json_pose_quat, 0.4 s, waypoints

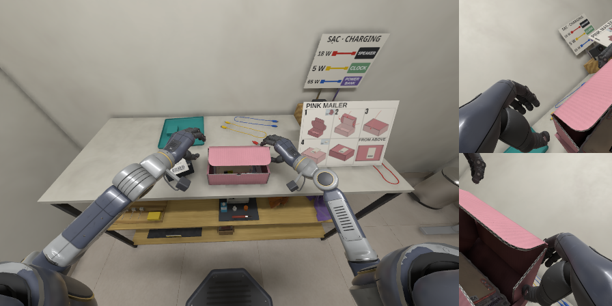R 547 -172 134, 61 43 -66, 57 34 75, 46, tips 15 16 124, 21 77 125, 4 77 125, -12 78 121, -28 80 109. L 506 90 207, 59 -33 -74, -66 33 -67, 45, tips 15 -17 125, 21 -77 126, 4 -78 125, -13 -78 121, -27 -80 109. Base. Camera 112 -3 590, 69 -3 -73, -4 -100 0
{"right": {"position": [0.547, -0.172, 0.134], "rotation": [0.179, 0.441, 0.798, 0.371], "gripper": 0.046, "thumb": [0.015, 0.016, 0.124], "index": [0.021, 0.077, 0.125], "middle": [0.004, 0.077, 0.125], "ring": [-0.012, 0.078, 0.121], "little": [-0.028, 0.080, 0.109]}, "left": {"position": [0.506, 0.090, 0.207], "rotation": [0.178, -0.485, 0.797, -0.313], "gripper": 0.045, "thumb": [0.015, -0.017, 0.125], "index": [0.021, -0.077, 0.126], "middle": [0.004, -0.078, 0.125], "ring": [-0.013, -0.078, 0.121], "little": [-0.027, -0.080, 0.109]}, "base": [0.000, 0.000, 0.000]}

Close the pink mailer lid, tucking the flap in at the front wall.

{"right": {"position": [0.548, -0.172, 0.134], "rotation": [0.179, 0.441, 0.797, 0.371], "gripper": 0.044, "thumb": [0.015, 0.017, 0.124], "index": [0.021, 0.075, 0.125]}, "left": {"position": [0.487, 0.029, 0.227], "rotation": [0.176, -0.568, 0.767, -0.240]}}
